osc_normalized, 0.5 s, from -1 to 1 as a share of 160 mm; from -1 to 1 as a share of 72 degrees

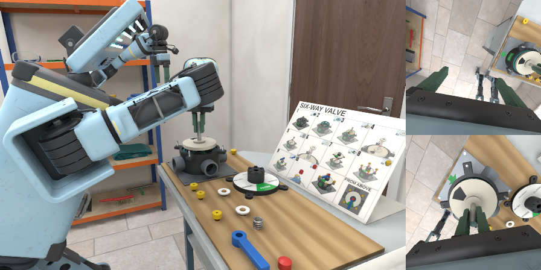R 516 19 177, 0 1 -100, 70 -72 -1, 16. L 489 317 345, 0 0 -100, 0 -100 0, 110. Base. Camera 59 -871 442, 45 85 -28, 88 -48 -3

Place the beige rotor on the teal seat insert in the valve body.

[0.001, 0.001, -0.115, 0.000, 0.000, 0.000, 1.00, 0.000, 0.000, 0.000, 0.000, 0.000, 0.000, -1.00, 0.000, 0.000, 0.000]
